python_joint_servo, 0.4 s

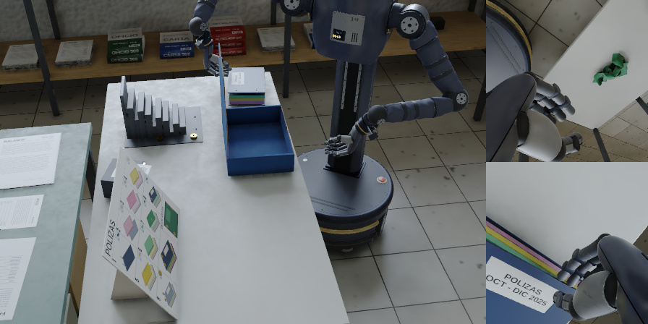R joints 25 116 -66 111 124 -60 50, 223 -460 867, -34 78 -53, 21 -49 -85, 13, tips 15 33 125, 21 61 126, 4 61 125, -13 62 121, -27 64 109. L joints 8 42 -47 118 49 -52 157, 389 42 737, 33 -92 -21, 7 -20 98, 24, tips 15 -28 124, 21 -66 125, 4 -66 125, -12 -67 122, -28 -69 109. Torso joints 643. Base. Camera 2092 494 2046, -71 -34 -62, -42 91 -2
right.servo_j([0.443, 2.029, -1.149, 1.938, 2.172, -1.045, 0.869])
right.gripper.move(0.013)
right.move_thumb(0.015, 0.033, 0.125)
right.move_index(0.021, 0.061, 0.126)
right.move_middle(0.004, 0.061, 0.125)
right.move_ring(-0.013, 0.062, 0.121)
right.move_little(-0.027, 0.064, 0.109)
left.servo_j([0.143, 0.731, -0.813, 2.065, 0.847, -0.911, 2.741])
left.gripper.move(0.024)
left.move_thumb(0.015, -0.028, 0.124)
left.move_index(0.021, -0.066, 0.125)
left.move_middle(0.004, -0.066, 0.125)
left.move_ring(-0.012, -0.067, 0.122)
left.move_little(-0.028, -0.069, 0.109)
torso.move(0.643)
base.move(0.000, 0.000, 0.000)

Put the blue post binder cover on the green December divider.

right.servo_j([0.444, 2.040, -1.159, 1.957, 2.170, -1.031, 0.872])
right.gripper.move(0.014)
right.move_little(-0.027, 0.063, 0.110)
left.move_thumb(0.015, -0.027, 0.124)
